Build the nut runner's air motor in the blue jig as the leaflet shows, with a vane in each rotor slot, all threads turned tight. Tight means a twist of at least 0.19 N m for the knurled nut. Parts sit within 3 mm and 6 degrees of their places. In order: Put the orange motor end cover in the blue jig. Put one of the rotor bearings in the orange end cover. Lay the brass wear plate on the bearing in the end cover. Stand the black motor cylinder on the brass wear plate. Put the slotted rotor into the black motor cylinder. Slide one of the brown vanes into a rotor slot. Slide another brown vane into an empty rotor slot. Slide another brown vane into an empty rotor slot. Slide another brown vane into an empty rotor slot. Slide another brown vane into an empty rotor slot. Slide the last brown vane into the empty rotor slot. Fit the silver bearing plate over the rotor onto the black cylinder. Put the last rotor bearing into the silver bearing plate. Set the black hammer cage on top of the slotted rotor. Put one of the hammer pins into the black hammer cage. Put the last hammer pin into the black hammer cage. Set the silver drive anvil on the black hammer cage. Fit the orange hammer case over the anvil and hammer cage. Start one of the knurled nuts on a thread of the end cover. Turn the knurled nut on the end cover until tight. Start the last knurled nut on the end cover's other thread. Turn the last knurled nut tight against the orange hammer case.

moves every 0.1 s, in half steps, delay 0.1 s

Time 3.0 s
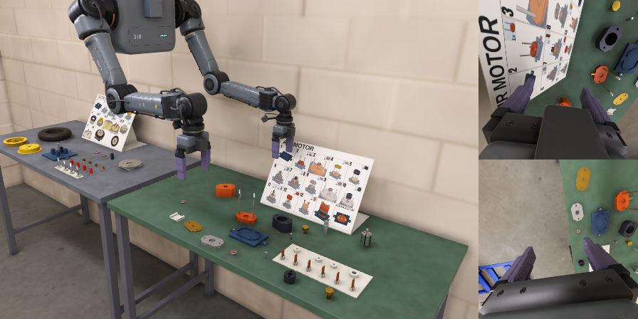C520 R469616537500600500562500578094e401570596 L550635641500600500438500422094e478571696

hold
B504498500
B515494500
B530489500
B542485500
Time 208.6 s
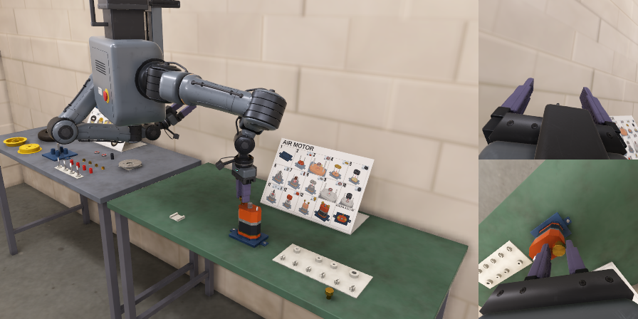C520 R509656576500600501445500584032e521557510 L448592692573449545552500415094e334605616

R498500499498384499500e505494505
R500500500498384499500
R502500501500384500500
R500500500500384500500e501494502
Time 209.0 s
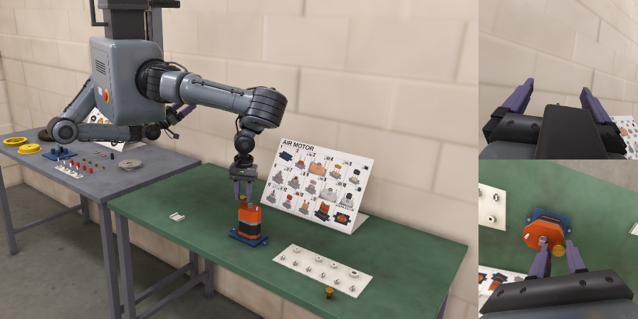C520 R508656576500600500401500510032e521556511 L448592692573449545552500415094e334605616

R500500500500384500500
R500500500500384500500
R500500500500384500500e503492505
R500500500500384500500
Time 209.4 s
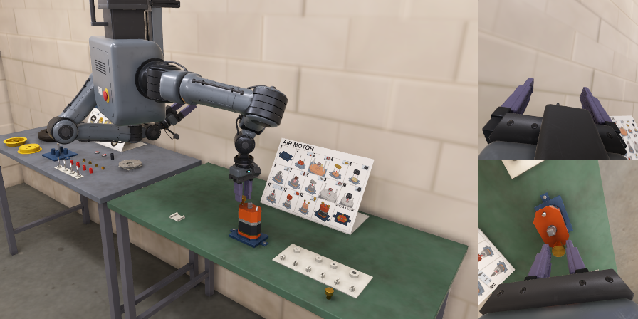C520 R508656576500600500430500429032e522555511 L448592692573449545552500415094e334605616

R500500500500384500500
R500500500500384500500
R500500500500384500500e503492503
R500500500500384500500
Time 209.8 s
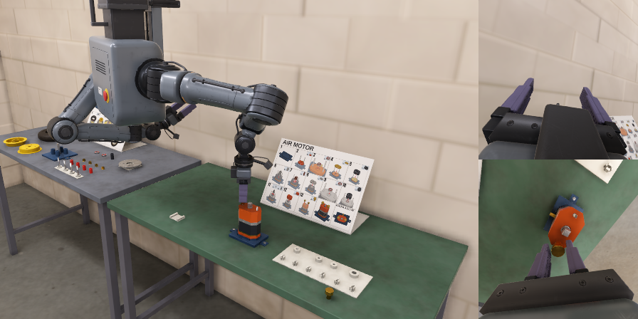C520 R508656576500600500511500401032e522554512 L448592692573449545552500415094e334605616

R500500500500384500500
R498500499500384500500e503492505
R500500500500382500500
R500498500500384500500
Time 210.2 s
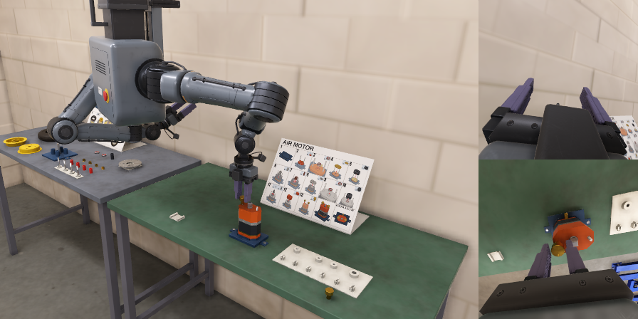C520 R508656576500600500584500446032e523552513 L448592692573449545552500415094e334605616

R500500500500384500500e502494499
R500500500500384500500
R500500500500384500500e503492503
R500500500500384500500
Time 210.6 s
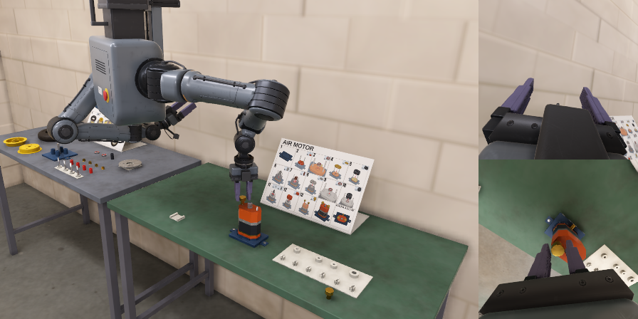C520 R508656576500600500595500532032e523551513 L448592692573449545552500415094e334605616

R500500500500384500469e503490503
R500500500500384500500
R502500501500392500500
R500500500500434500500
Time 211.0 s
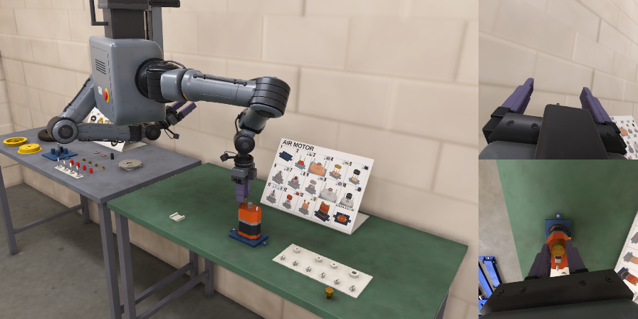C520 R508656576500600500536500593032e524549514 L448592692573449545552500415094e334605616

R500500500500478500500
R500500500500496500500
hold
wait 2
R500500500500550500500
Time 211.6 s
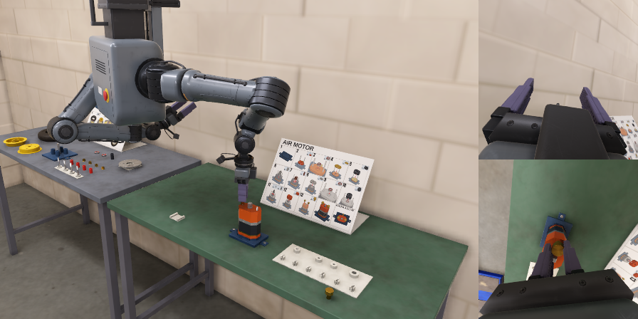C520 R508656576500600500516500599024e524549514 L448592692573449545552500415094e334605616

R500500500500600500500e501502498
R500500500500614500500
R500500500500616500500
R500500500500616500500e499506496
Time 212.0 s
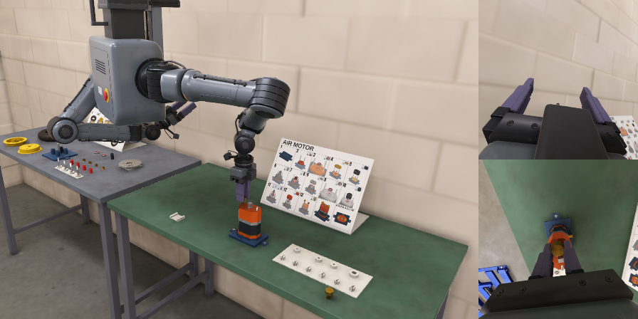C520 R508656576500600500560500580024e523550514 L448592692573449545552500415094e334605616

R500500500500616500500
R500500500500616500500
R502500501500618500500e500502494
R502500501500618500500
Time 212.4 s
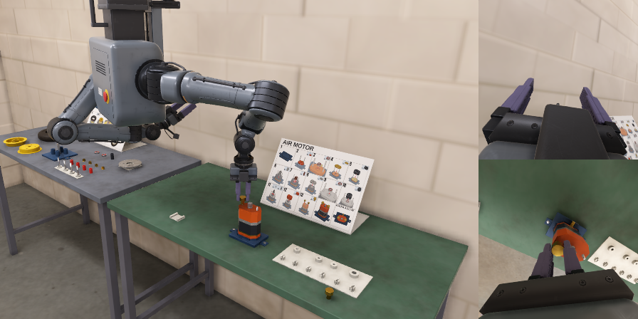C520 R508656576500600500600500492024e523552513 L448592692573449545552500415094e334606616

R502500501501616498500
R502500501501616498500e499504496
R502500501500616500500
R502500501500616500500
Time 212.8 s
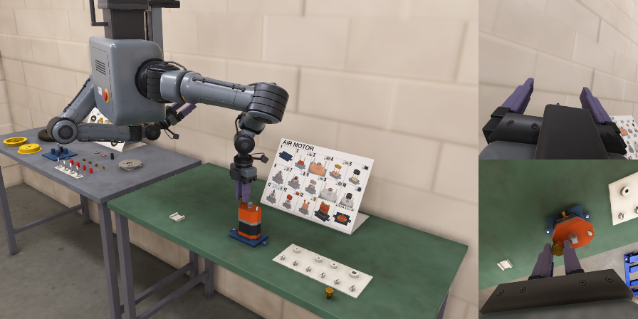C520 R508656576500600500556500417024e523553512 L448592692573449545552500415094e334605616

R502500499501616498500e497504495
R502500499501616498500
R502500499500616500500
R502500499500616500500e498504499
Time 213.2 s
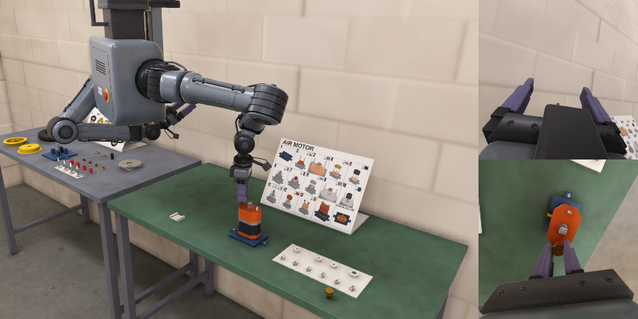C520 R508656576500600500471500404024e522554512 L448592692573449545552500415094e334605616

R502500499500616500500
R502500499500616500500
R503500497500618500500
R503500497500618500500e497502495
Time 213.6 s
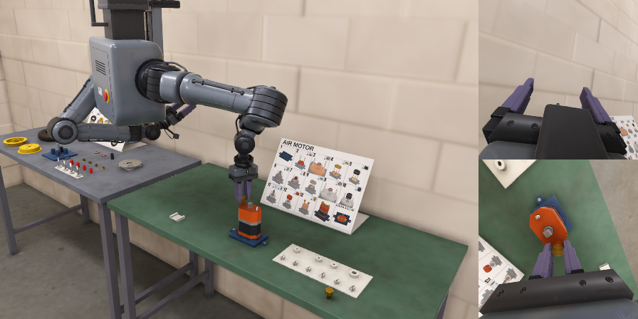C520 R508656576500600500407500462024e522555511 L448592692573449545552500415094e334605616

R501500496498616499500
R501500498498616499500
R501500498500616500510e499502498
R501500498500616500508
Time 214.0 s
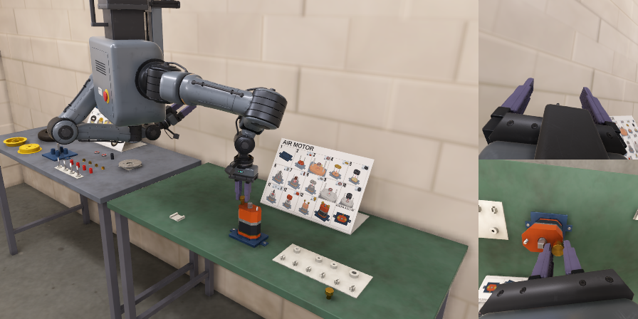C520 R508656576500600500413500549024e521557511 L448592692573449545552500415094e334606616

R501500498500608500500
R501500498500568500500
hold
hold
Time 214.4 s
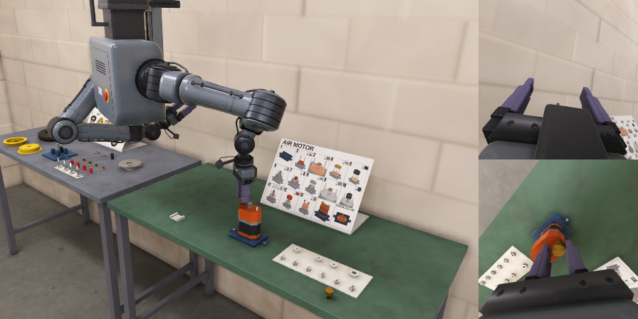C520 R508656576500600500468500595032e521558510 L448592692573449545552500415094e334605616

hold
hold
hold
R500500500500450500500
R500500500500402500500e503492505
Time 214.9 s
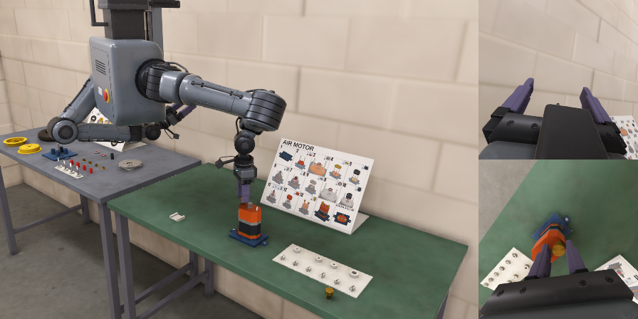C520 R508656576500600500464500593032e521558510 L448592692573449545552500415094e334605616

R500500500500386500500
R500500500500384500500
R498500499500384500500e501494502
R500500500498384499500
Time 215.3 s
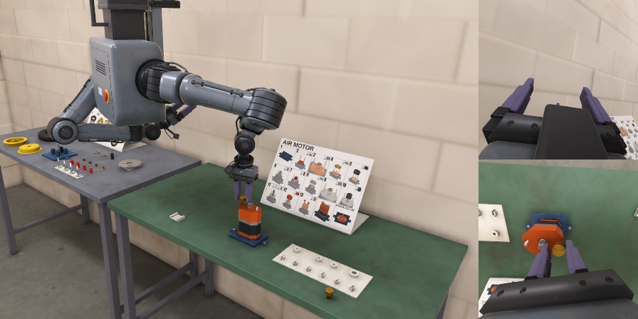C520 R508656576500600501410500543032e521557510 L448592692573449545552500415094e334606616

R502500501500384500500
R500500500500384500500e501496504
R499500498500384500500
R500500500500382500500e503492503
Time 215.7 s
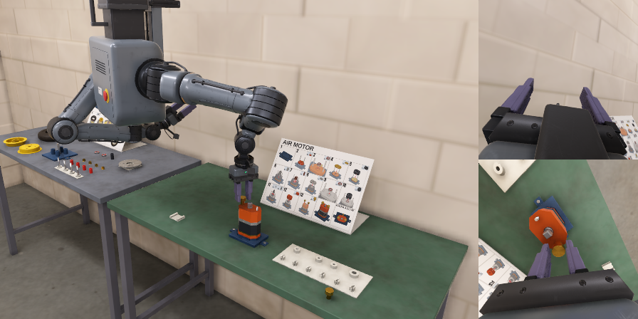C520 R508656576500600500415500447032e522555511 L448592692573449545552500415094e334605616

R500500500500384500500
R500500500500384500500
R500500500500384500500e503492505
R500500500501384498500
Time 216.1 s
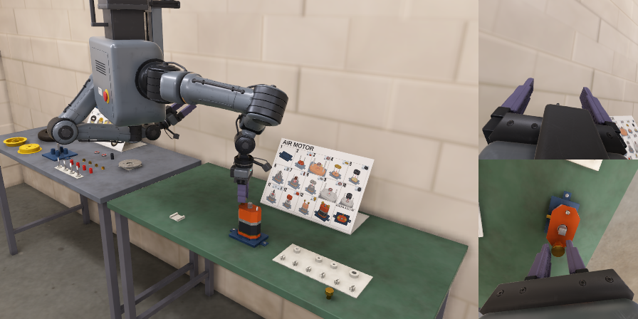C520 R508656576500600500488500401032e522554512 L448592692573449545552500415094e334606616

R500500500501384498500
R498500499500384500500e501494502
R500500500500384500500
R502500501500384500500
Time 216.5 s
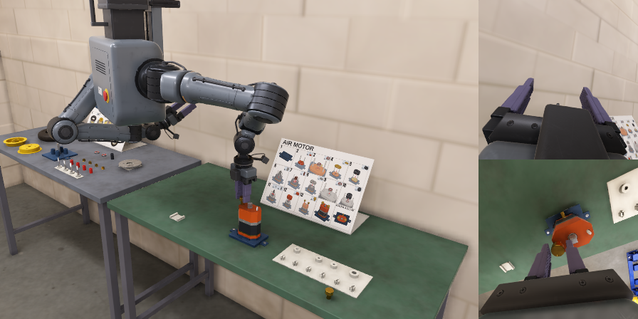C520 R508656576500600500570500429032e522553512 L448592692573449545552500415094e334605616

R500500500500384500500e502490507
R500500500500384500500
R500498500500382500500
R500500500500384500500
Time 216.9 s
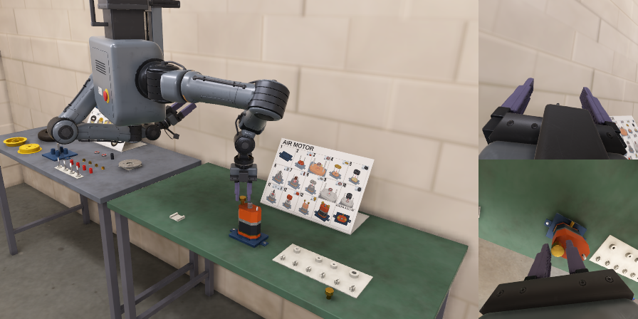C520 R508656576500600500600500510032e523551513 L448592692573449545552500415094e334605616

R500500500500384500500e503490505
R500500500500384500469
R500500500500384500500
R500500500500392500500
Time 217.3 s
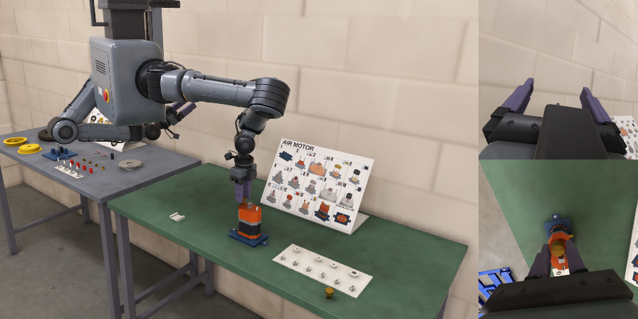C520 R508656576500600500555500584032e523550514 L448592692573449545552500415094e334605616

R500500500500434500500
R500500500500476500500
hold
hold
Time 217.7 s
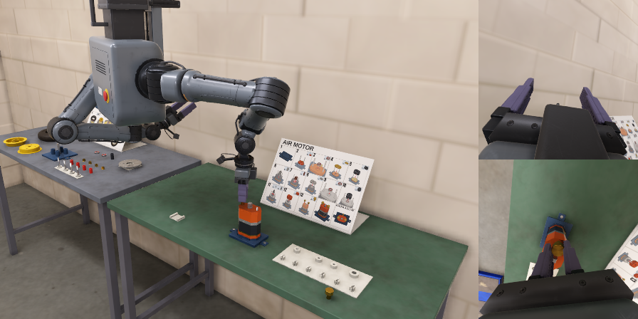C520 R508656576500600500516500599023e523549514 L448592692573449545552500415094e334605616

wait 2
R500500500500550500500e501496504
R500500500500600500500
R500500500500616500500
R500500500500616500500
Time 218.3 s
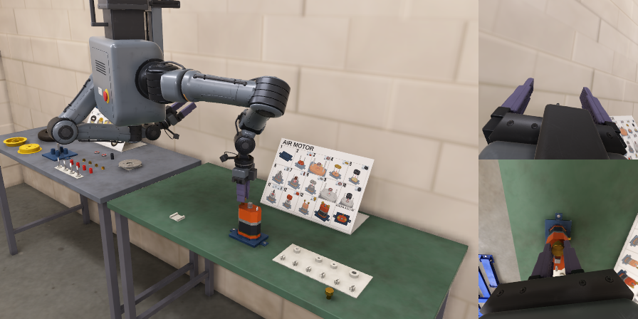C520 R508656576500600500551500586023e523549514 L448592692573449545552500415094e334606616

R500500500500616500500e499506498
R500500500500616500500
R502500501500616500500
R502500501500618500500e499506498
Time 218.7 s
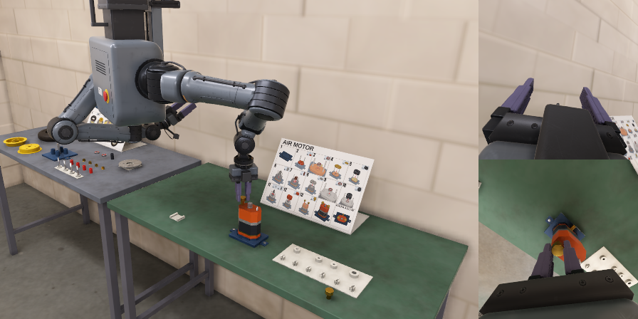C520 R508656576500600500599500514023e523551513 L448592692573449545552500415094e334606616

R502500501500618500500
R502500501500616500500
R502500501500616500500e500502500
R502500501500616500500
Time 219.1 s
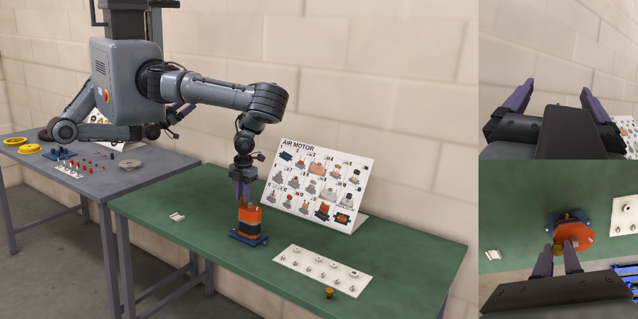C520 R508656576500600500573500431023e522553512 L448592692573449545552500415094e334605616

R502500499500616500500
R502500499500616500500
R502500499500618500500e499502498
R502500499500618500500
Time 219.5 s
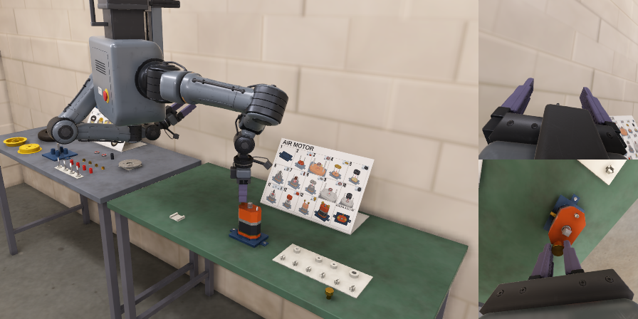C520 R508656576500600500492500400023e522554512 L448592692573449545552500415094e334605616

R502500499500616500500
R502500499501616498500e498504493
R502500499501616498500
R502500499500616500500
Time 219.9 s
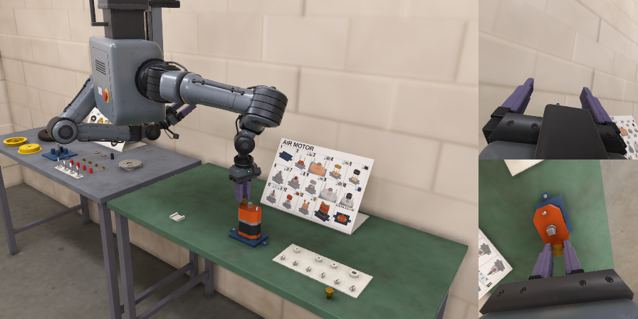C520 R508656576500600500424500435023e522555511 L448592692573449545552500415094e334605616

R502500499500618500500e499502498
R501500498500618500500
R501500498500616500500
R501500498500616500510
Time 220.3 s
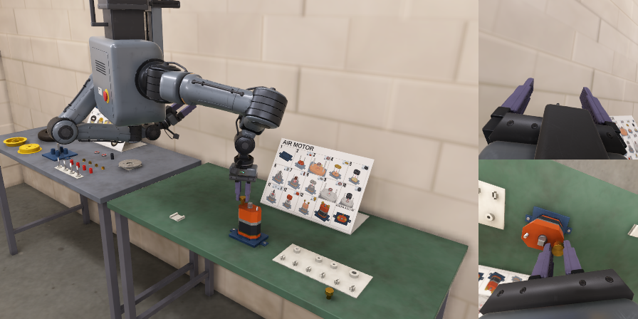C520 R508656576500600500404500529023e521556511 L448592692573449545552500415094e334606616

R501500498500616500508e498502499
R501500498500608500500
R501500498500566500500
R501500498500524500500
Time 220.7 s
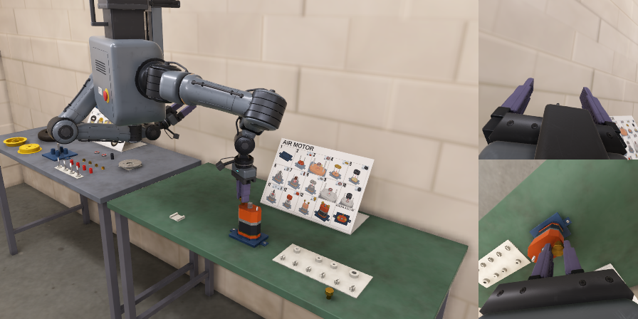C520 R508656576500600500460500592023e521557510 L448592692573449545552500415094e334605616

hold
hold
hold
hold
R500500500500450500500
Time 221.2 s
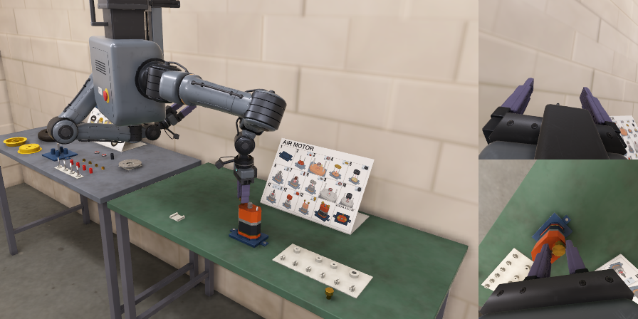C520 R508656576500600500470500596031e521557510 L448592692573449545552500415094e334605616

R500500500500400500500e504490507
R500500500500384500500
R499500502500384500500
R499500502500384500500
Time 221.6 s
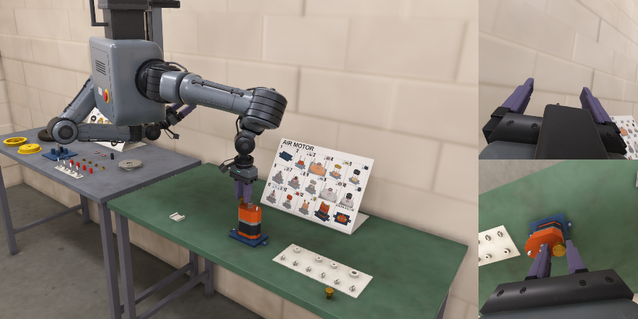C520 R509656576500600500422500562031e521556510 L448592692573449545552500415094e334605616

R500500500500384500500
R500500500500384500500e503492503
R500500500500384500500
R500500500501384498500
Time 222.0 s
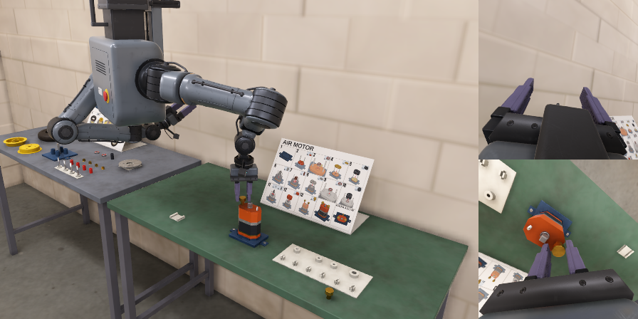C520 R508656576500600500402500478031e522556511 L448592692573449545552500415094e334605616

R500500500501384498500e502492501
R501500498500384500500
R500500500500384500500
R500500500500384500500
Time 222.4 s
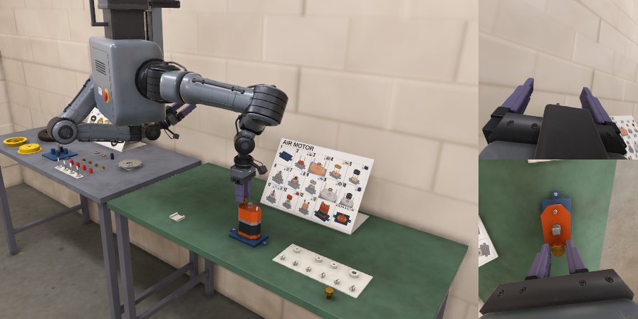C520 R508656576500600500456500410031e522554511 L448592692573449545552500415094e334605616

R500500500500382500500e503492505
R500500500500384500500
R500498500500384500500
R501500502501384498500e503492505
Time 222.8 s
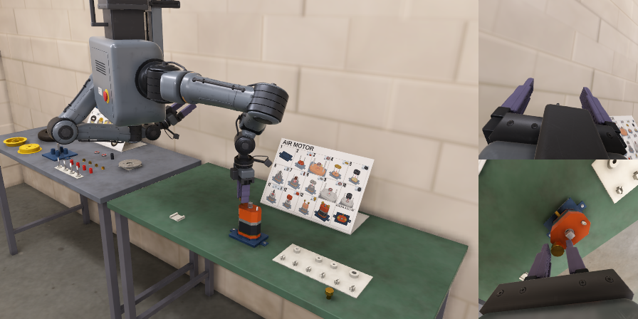C520 R508656576500600500532500405032e522553512 L448592692573449545552500415094e334606616

R499502502500384500500
R500500500500382500500
R501500498500382500500
R500500500500384500500e502492507
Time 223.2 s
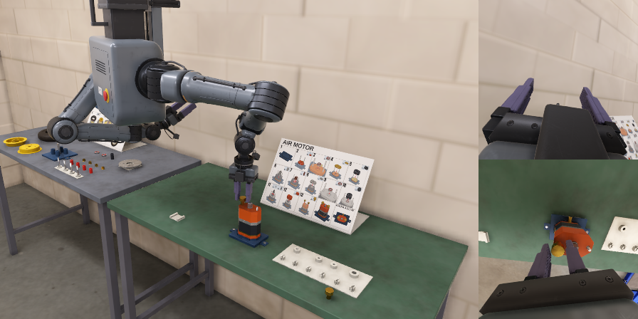C520 R508656576500600500597500477031e523552513 L448592692573449545552500415094e334605616

R500500500500384500500
R500500500500384500500
R500500500500384500469e503490505
R500500500500384500500
